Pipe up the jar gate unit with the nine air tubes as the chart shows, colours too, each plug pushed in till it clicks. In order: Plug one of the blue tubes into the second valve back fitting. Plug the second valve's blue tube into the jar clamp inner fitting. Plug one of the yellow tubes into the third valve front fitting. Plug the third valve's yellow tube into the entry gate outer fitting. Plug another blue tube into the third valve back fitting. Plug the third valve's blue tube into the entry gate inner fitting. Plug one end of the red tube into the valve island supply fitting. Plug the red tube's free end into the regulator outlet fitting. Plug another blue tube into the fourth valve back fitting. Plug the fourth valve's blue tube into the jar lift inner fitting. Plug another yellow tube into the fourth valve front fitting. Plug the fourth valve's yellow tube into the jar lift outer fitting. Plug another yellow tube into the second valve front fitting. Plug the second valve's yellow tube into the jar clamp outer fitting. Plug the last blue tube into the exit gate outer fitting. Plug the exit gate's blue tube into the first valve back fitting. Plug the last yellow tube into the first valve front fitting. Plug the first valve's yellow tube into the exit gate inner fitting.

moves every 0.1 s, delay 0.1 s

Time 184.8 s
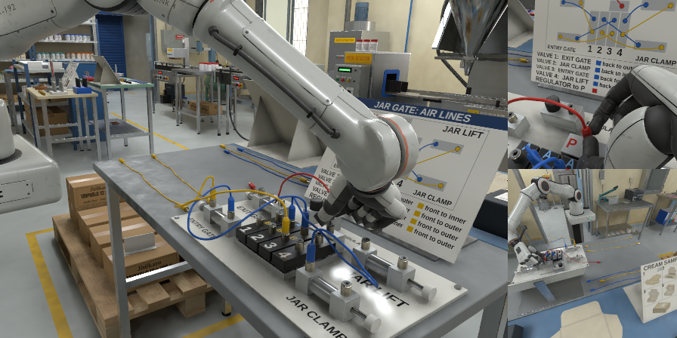C517 R538576431463580547579500561000t526552654i526579657m509564589r485561579l468560572e453473401

hold
Rt502523487i504478486
hold
R498499501
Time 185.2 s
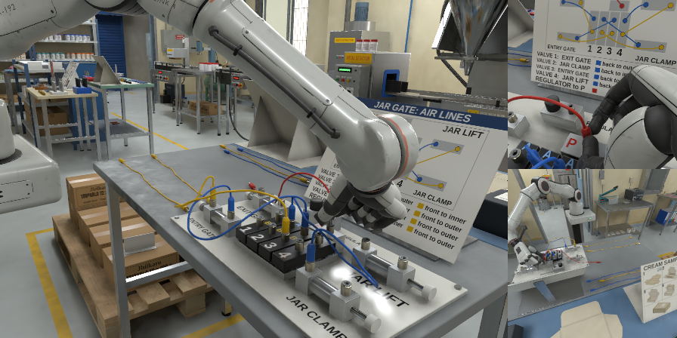C517 R538576431463580547579500561000t526552654i526579657m509564589r485561579l468560572e453473401

R498497500
R498496501t502522488i504479487
R496496502t502517491i504483490m500501499r500501499
R495498503t501513493i503487492m500501497r500502498l500501499
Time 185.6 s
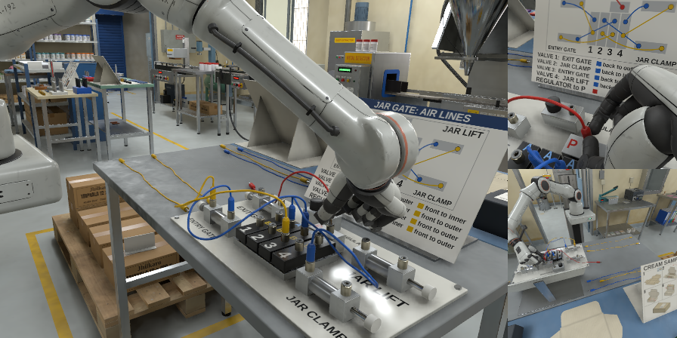C517 R537575431463580547579500561000t526553655i527579658m509564589r485561579l468560572e453472401

R496500502t501510495i502489494m500500498r500501498
R498502501m500499500r500500499l501500500
R499503500r500499501l501499501
R498503500t500511494i501488493m500500502
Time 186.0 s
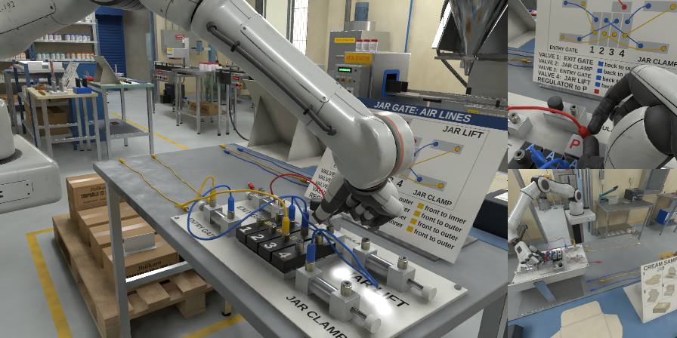C517 R537575432463580547579500561000t525553654i527579657m509564587r486562578l468560571e453471402

Rt501513493i502486491
Rt502516492i503484490
Rt502518491i504482489
Rt502520489i503480487
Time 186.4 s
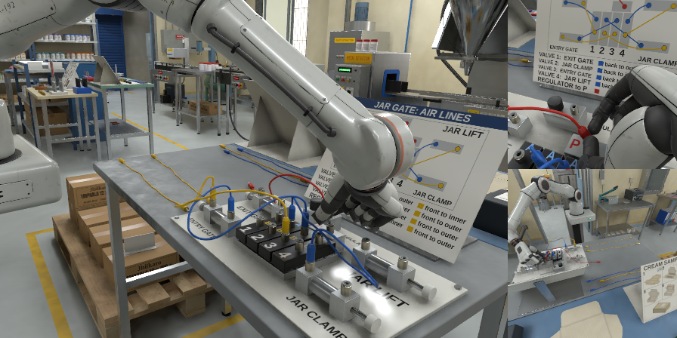C517 R537576432463580547579500561000t526553654i527579657m509564589r486561579l468560572e453472402

Rt502522488i504478486
hold
hold
hold
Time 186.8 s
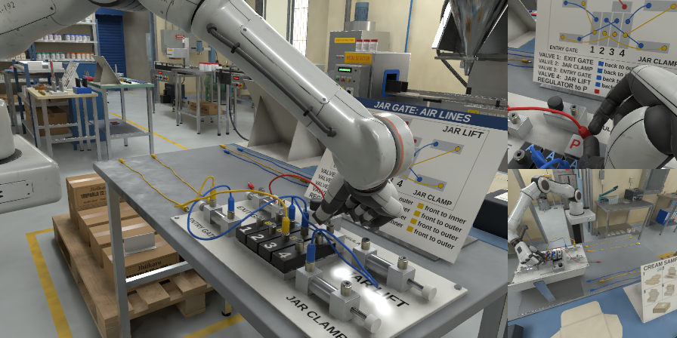C517 R537576432463580548579500561000t525553654i526579657m509564589r486561579l468560572e453472402

hold
R498499499
R498497499
R499497497
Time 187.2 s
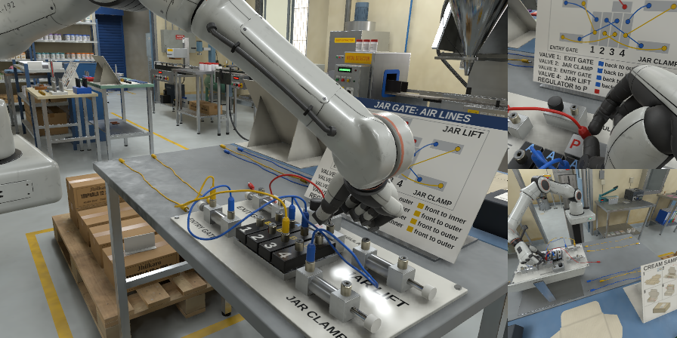C517 R537575432463580547579500561000t524553654i526579657m509564589r486561579l468560572e453471402

R500498496
R500499497t502518490i504481487m500500499
R499501498t502517491i504481488
R499503499t503519489i505479486
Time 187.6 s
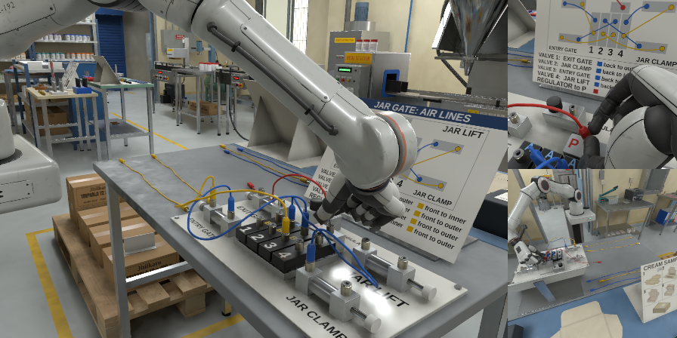C517 R537575431463580547579500561000t525553654i527579658m509564588r486561579l468560572e453472401

R499504499t503521488i504477485m500500501
Ri505477485
hold
hold
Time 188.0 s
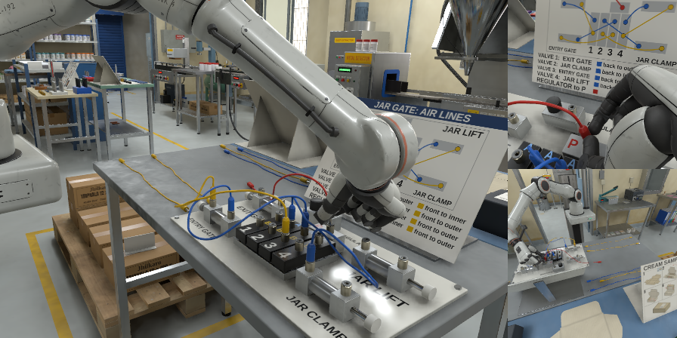C517 R537575431463580548579500561000t525553654i526579657m509564589r486561579l468560572e453472401

hold
hold
R499503498
R500502497
R500502496
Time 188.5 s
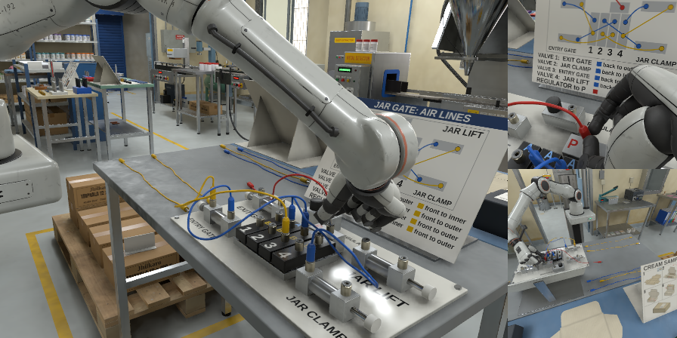C517 R537575431463580548579500561000t525553654i526579657m509564589r486561579l468560572e453472401

R500502496
R500503497
Rt502519490i504482489
R499500500t502518491
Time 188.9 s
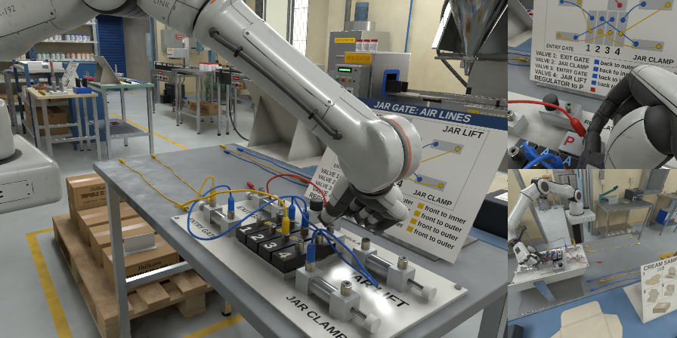C517 R538576429463580547579500561000t526558651i527573654m509564589r486561579l468560572e453474400

hold
R499500500t502519490
hold
Ri504481488
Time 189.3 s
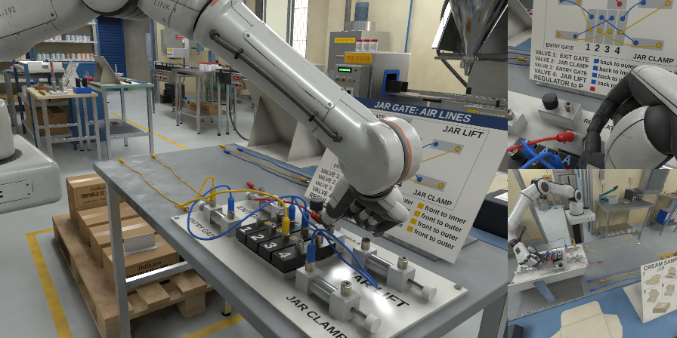C517 R538577429463580547579500561000t525559652i527573655m509564589r486561579l468560572e453474400

Rt502517491i504483489m500500499r500501499
Rt502512493i503487492m500501496r500501497l500501498
Rt501509495i502490494m500501497
R499495500t501503497i502496496m500499502r500499501l500499501
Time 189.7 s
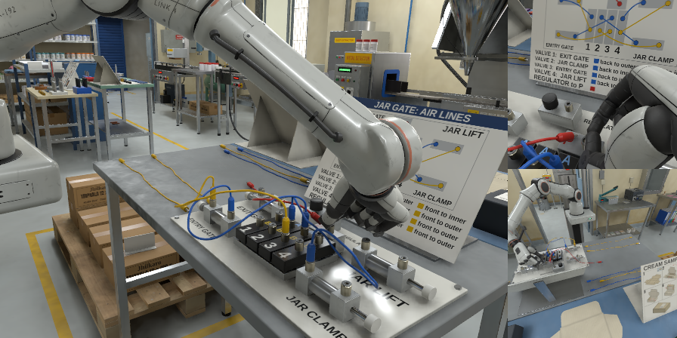C517 R538577429463580547579500561000t525559652i527573655m509565586r486562577l468560570e453474400

R499491500t500492500i500509500m500497510r500497508l501498504
R499486500499498498500t499483502i498519502m500498512r500496511l502496511
R498483501498495495500t498483503i497518503m500497512
R498483502496492491500t499490502i498510502m499500510l501499505
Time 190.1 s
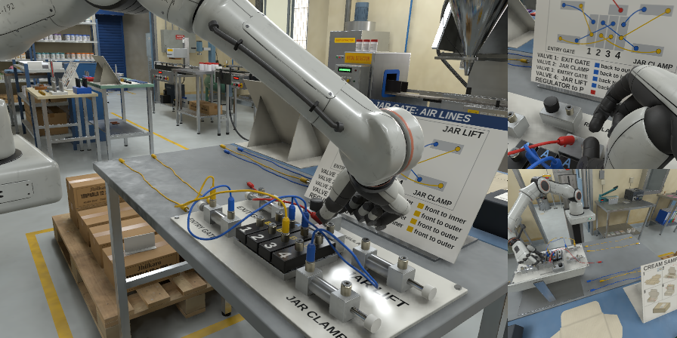C517 R538573429464581546578499563007t525547653i526587656m509562597r486558586l469557578e453472401

R497488504495489489500i499502500r500500503l500500502
R497491505494487488500t501501500i500499500r500500503l500500502
R497494505494487487500t500501500m500500501r500500503l500500502
R497495505494487487500t500502500i500499500r500500503l501500502
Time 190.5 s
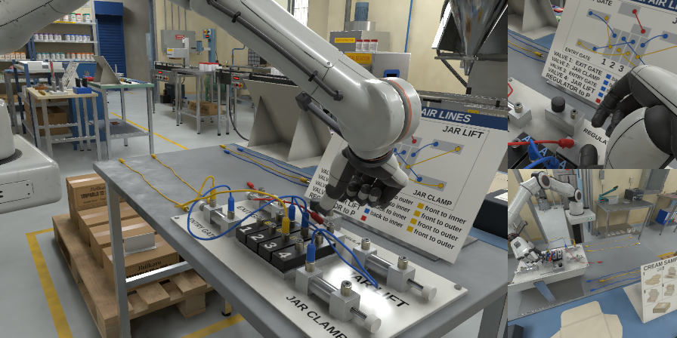C517 R538569430472590533565493575015t524541654i525592657m508562605r486558591l469556582e451466403

R496495506494487488500r500500503l501500502
R495496506494487488500
R495497506495487488500l500499501
R495498506495488487500
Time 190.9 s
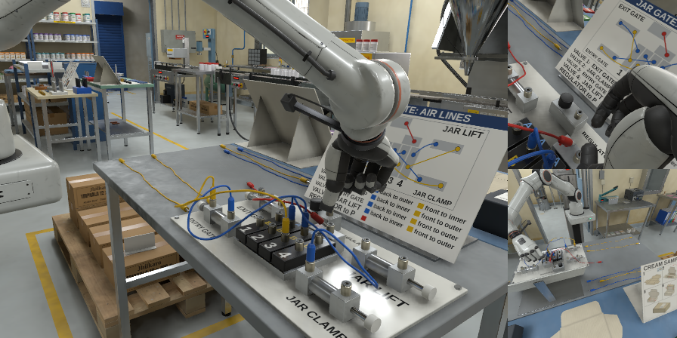C517 R538568432485597520547489588013t524543654i525592657m509562605r486558594l470556584e449460407

R495498506494488487500
R495498506494487488500
R496499506494487488500
R495500506494488487500
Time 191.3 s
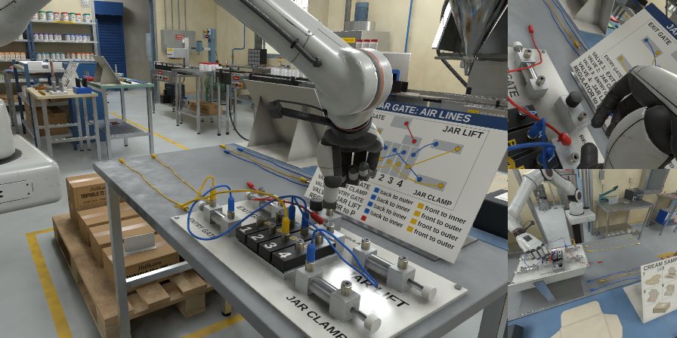C517 R537568434501600510527490596013t524543654i525592657m509562605r486558594l469555585e446454410

R494500507494488487500
R494501507494487488500
R495503506495488488500
R496505504496490490500
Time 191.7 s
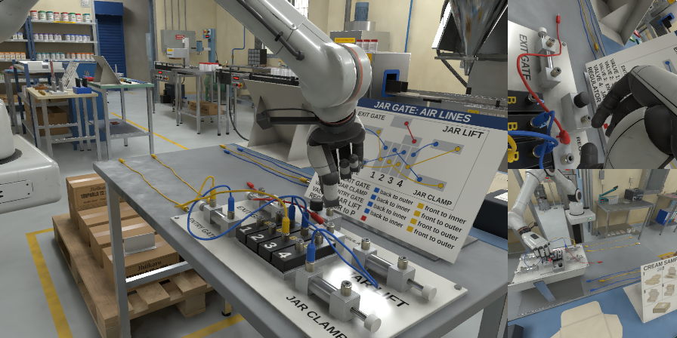C517 R536569436520598503507496600013t524543654i525592657m509562605r486558594l469555585e443448414

R496506503497493493500
R497505502498496497500
hold
hold
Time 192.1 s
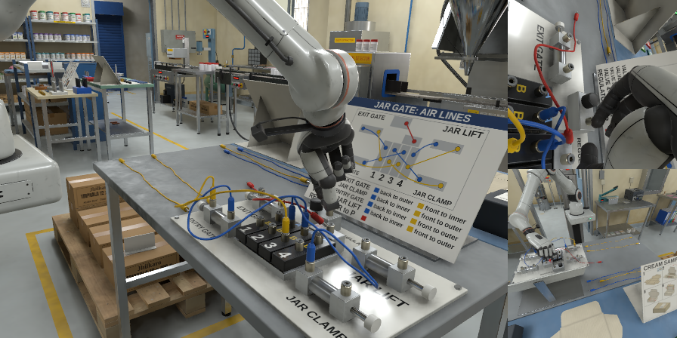C517 R536571437528596501497500600013t524543654i525592657m509562605r486558594l469555585e441446415

hold
hold
R498507499500501501500
R498516499500502503500
R497518499
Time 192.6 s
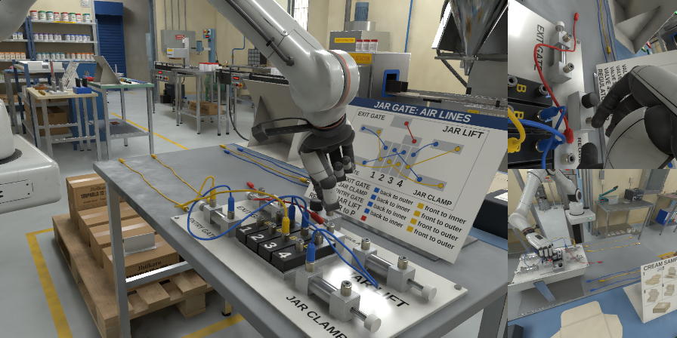C517 R536572437527596501498500600013t524543654i525592657m509562605r486558594l469555585e442447415

R495513500
R493509500
R494507500500500500500t500501501
hold
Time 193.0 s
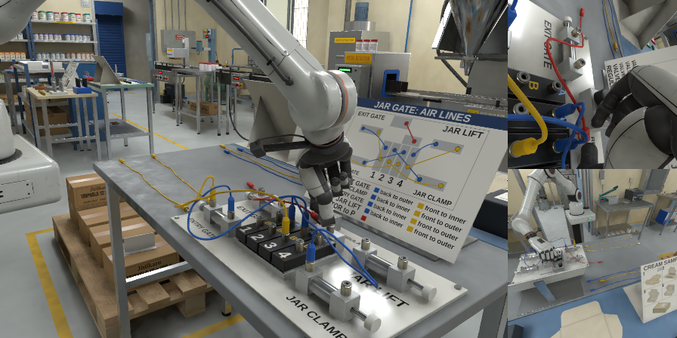C517 R534579437525597500499500600013t524543654i525592657m509562605r486558594l469555585e444450415

R498500500t500501500
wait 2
Rt500501500i500499500
Rt500503500i500496500
hold
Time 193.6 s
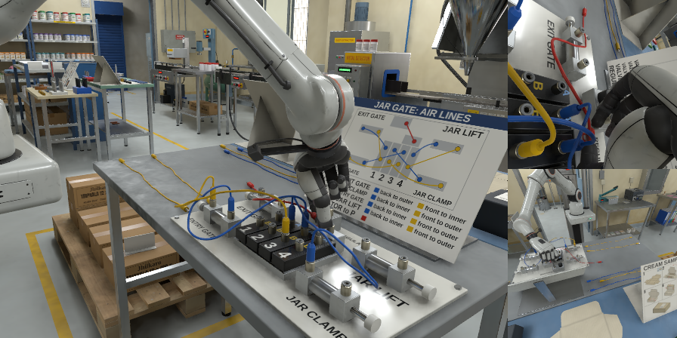C517 R534580437525597500499500600011t524544655i525592657m509562605r486558594l469555585e444450415

Rt500503500i500496500
Rt500502500i501496500
Rt500502500i501496500
Rt500502500i501496500
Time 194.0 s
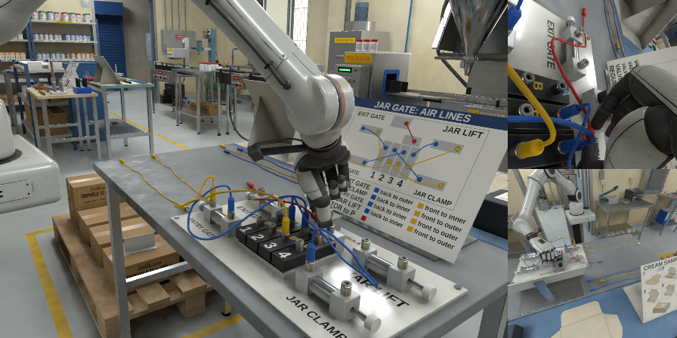C517 R534580437525597500499500600006t524548655i525587657m509562605r486558594l469555585e444450415

Rt500503500i500496500
Rt500503500i500496500
Rt500504500i500496500
Rt500499499i500500499
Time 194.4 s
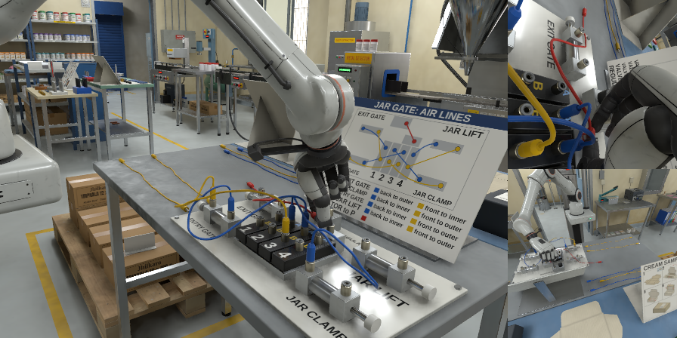C517 R534580437525597500499500600000t524550655i526583658m509562605r486558594l469555585e444450415

Rt501505497i501494496m500500498r500500498l501501498
Rt501511494i502488493m500500495r500500496l501501496
Rt502516492i503484491r500500496
R499498500m500500495r500500496l501501496
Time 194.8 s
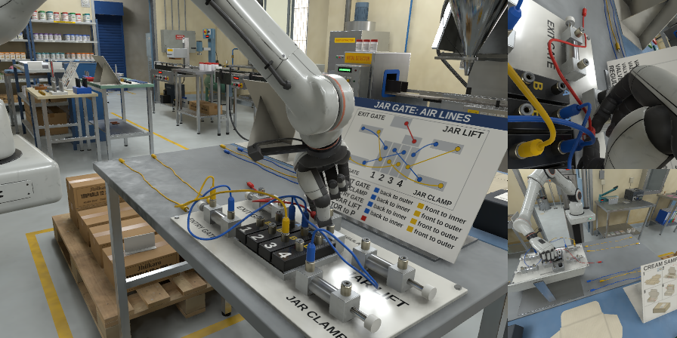C517 R534580437525597500499500600000t525552654i526580656m509562603r486558592l470556583e444450415

R499495500t502516492i503484491m500500496r500500496l501501497
R499491500500501500500i502483491m500500496r500500496l501501497
R499487500501504503500m500500496r500501496l500501497
R499485499503507507500t503517492i503482490m500500496r500501496l500501497
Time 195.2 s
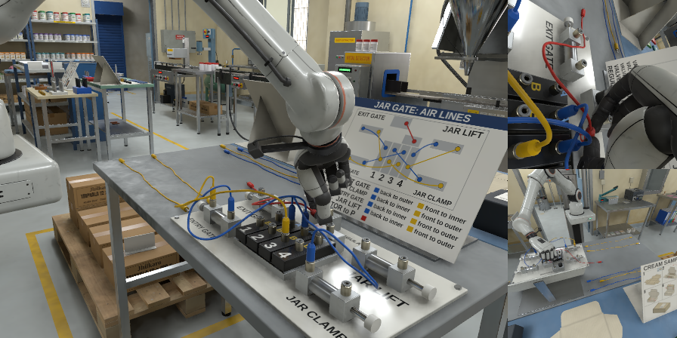C517 R534579437525597500500500600000t524552654i526580656m509562597r486558587l470557578e444449415

R500486498504509510500t503518491m500500496r499501496l500501497
R501489498505511511500m500501496r499501496l500501497
R501492499506512511500i496482489
R501493498506512511500t504515492i494484490m500502498r500502498l500501498
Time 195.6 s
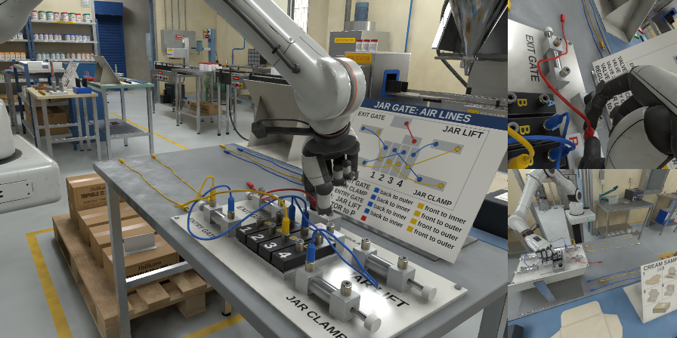C517 R533573436512599503514495599000t523553653i535579657m509562591r486559582l470559574e444450413

R502493498505512511500t506518491i496482488
R501493497505512511500t506520489i501479486m500501499r500502499
R501493497505512511500t505522488
R502493497505512511500i504479487
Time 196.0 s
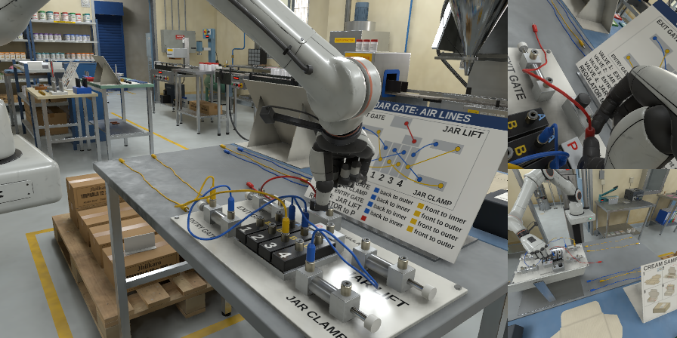C517 R534571436496599511533491594000t525552654i526580657m509564589r486560580l469560572e446453411

R501494497506512511500
R501494497506512510500
R503494496505512510500
R503495496505512511500
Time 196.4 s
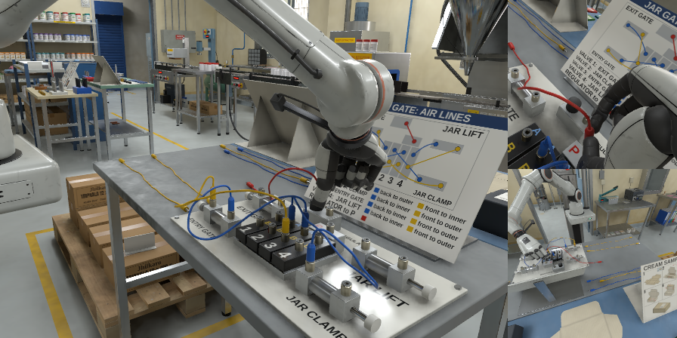C517 R534568435482596522552490585000t525552654i528580657m509564589r486561579l469560572e447456409

R503496495505512511500
R503496494505512511500
R504498494506512511500
R505500494506512510500
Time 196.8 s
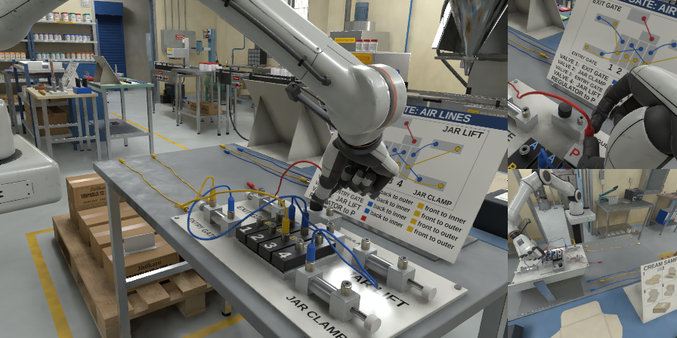C517 R535566433471590534568495573000t525552654i528580657m509564589r486561579l469560572e449460406

R505502493504509508500
R504502493503507506500
hold
hold
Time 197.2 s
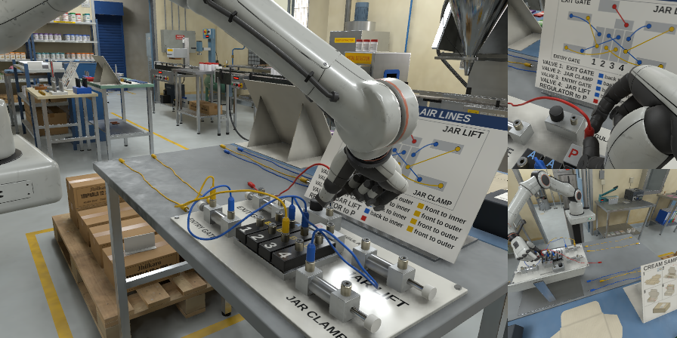C517 R538567431465582545578500562000t525552654i528580657m509564589r486561579l469560572e451465403

hold
R499499500
hold
hold
R498508500500500503500
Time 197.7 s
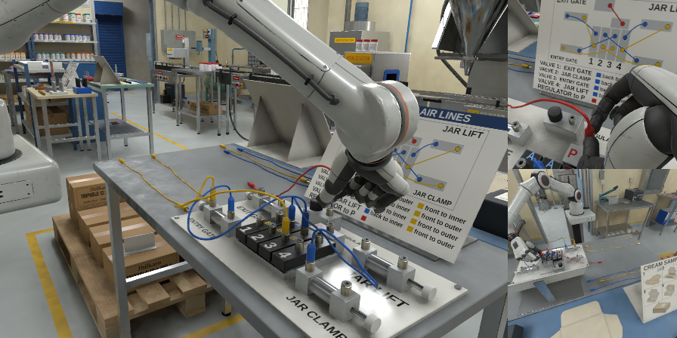C517 R538567431465582545579500562000t525552654i528580657m509564589r486561579l469560572e451466402

R497517500500500505500
R497518500
R498511500
R499504500
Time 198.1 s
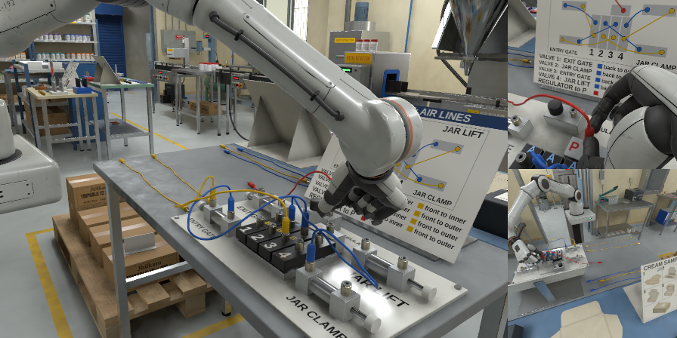C517 R537573431461580545579503562000t525552654i528580657m509564589r486561579l469560572e453471402

R499501500
hold
hold
R499499500495500496500
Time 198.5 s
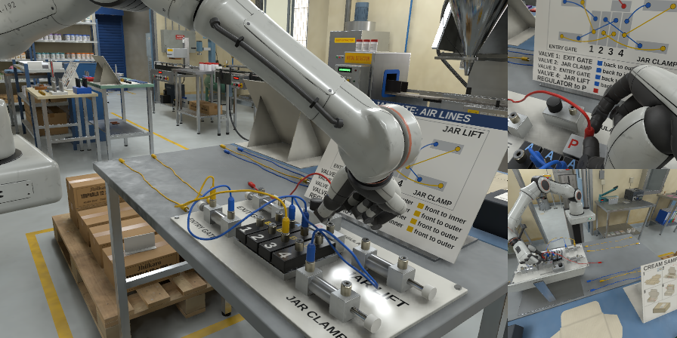C517 R537574431461580545579503562000t525552654i528580657m509564589r486561579l469560572e453471402

R499499500490500493500
R499498500492500494500
hold
hold
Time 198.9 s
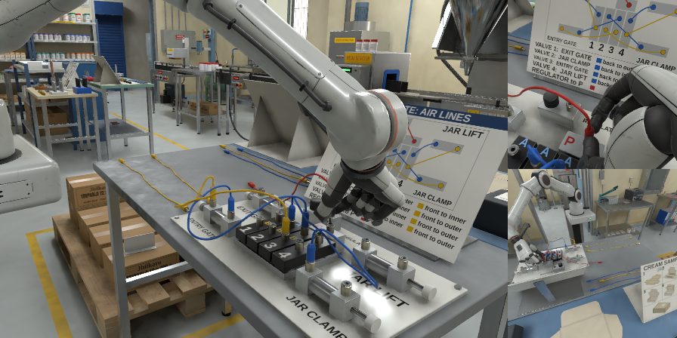C517 R538575430467587537579504561000t525552654i528580657m509564589r486561579l469560572e451465404

R499498500t505522488
hold
hold
hold
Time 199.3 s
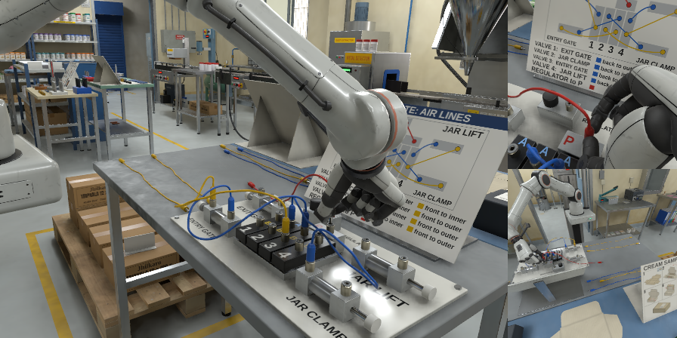C517 R538575430467587537579504561000t525552654i528580657m509564589r486561579l469560572e451465404

Rt505520489i502481488
Rt504516492i501485491m500500499r499501499
Rt503512494i500489494m500501498r499501498l500500499
Rt502510495i501491496
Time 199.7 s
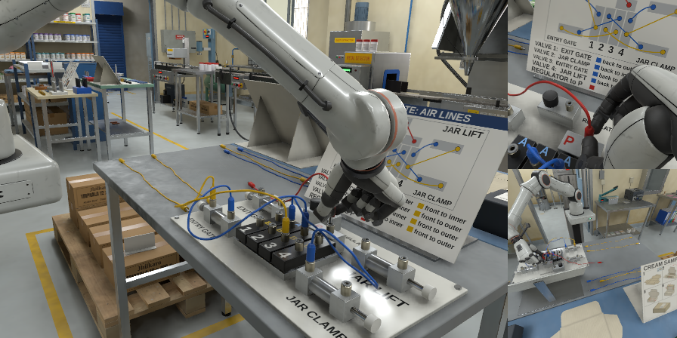C517 R538575430467587537579504562000t527552654i526579656m509564589r486561579l469560572e451465404

Rt502511494m501500500r500500499
R499499501i502490495m500499501l501500501
R499500502t501513494i502489494r500500501
Rt501514494i502488494
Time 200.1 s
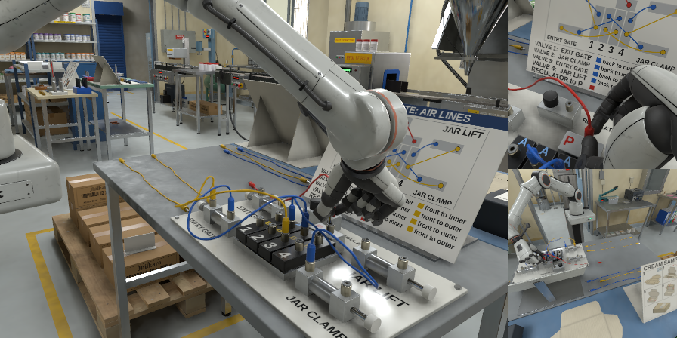C517 R538575430467587537579504561000t527552654i526580656m509564588r486561578l469560571e451465404

R498501500
R498502500t502514493i503487493
Rt502515493
Ri503486493
